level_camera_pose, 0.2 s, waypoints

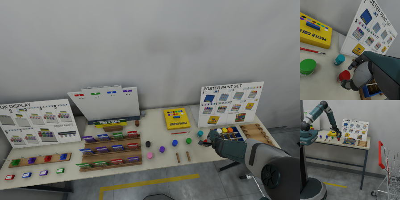R 357 772 286, -5 100 2, 47 0 88, 24, tips 15 19 124, 15 74 125, 7 43 74. Base. Head 83 52. Camera 825, 0 78 62, 100 0 0
R589693321495600502547500588024t500500500i500500500m500500500 B500500500 E500500

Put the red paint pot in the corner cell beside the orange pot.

R589695321496600502548500588024t500501500 B499500500 E497500
